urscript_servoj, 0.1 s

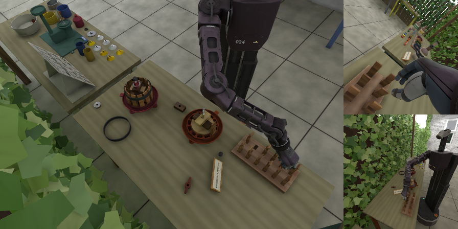R joints 71 2 -98 65 62 -40 24, 538 159 180, -2 0 -100, 64 77 -1, 17, tips 12 24 105, 20 55 106, 5 54 106, -8 34 55, -18 33 50. Torso joints 808. Base. Camera 916 -205 1082, -54 -10 -83, -9 99 -7
servoj([1.2398, 0.0278, -1.7042, 1.1295, 1.0809, -0.7010, 0.4204])
rq_move(200)
set_thumb([0.012, 0.024, 0.105])
set_index([0.020, 0.055, 0.106])
set_middle([0.005, 0.054, 0.106])
set_ring([-0.008, 0.034, 0.055])
set_little([-0.018, 0.033, 0.050])
set_torso([0.808])
set_base([0.000, 0.000, 0.0000])

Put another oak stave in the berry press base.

servoj([1.1154, -0.0561, -1.6763, 0.9120, 1.0579, -0.6133, 0.2853])
rq_move(199)
set_thumb([0.012, 0.025, 0.105])
